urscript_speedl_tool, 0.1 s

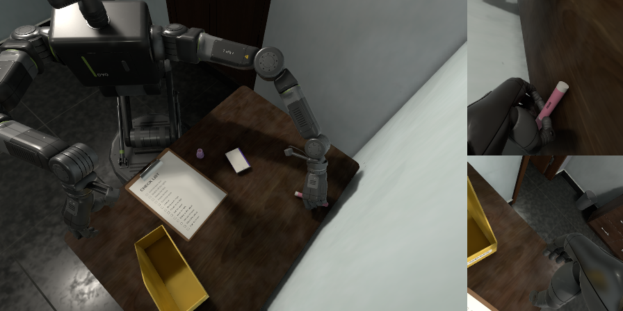R -310 744 198, 15 97 19, -46 24 -86, 66, tips 14 6 124, 21 87 125, 4 87 125, -13 87 121, -28 90 109. L 353 899 312, 46 87 -19, 43 -3 90, 3, tips 18 -33 106, 18 -58 108, 6 -44 66, -9 -40 59, -21 -40 53. Camera 903, 6 88 48, 100 -7 0

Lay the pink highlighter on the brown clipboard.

speedl(in_tool([0.000, 0.000, 0.000, 0.00, 0.00, 0.00]), a=5) # right
rq_move(80) # right
set_thumb([0.000, 0.000, 0.000]) # right
set_index([0.000, 0.000, 0.000]) # right
set_middle([0.000, 0.000, 0.000]) # right
set_ring([0.000, 0.000, 0.000]) # right
set_little([0.000, 0.000, 0.000]) # right
speedl(in_tool([-0.033, -0.013, -0.158, 0.05, 0.03, 0.08]), a=5) # left
rq_move(255) # left
set_thumb([0.000, 0.019, 0.010]) # left
set_index([0.001, -0.028, 0.016]) # left
set_middle([0.000, 0.000, 0.000]) # left
set_ring([0.000, 0.000, 0.000]) # left
set_little([-0.003, -0.009, -0.008]) # left
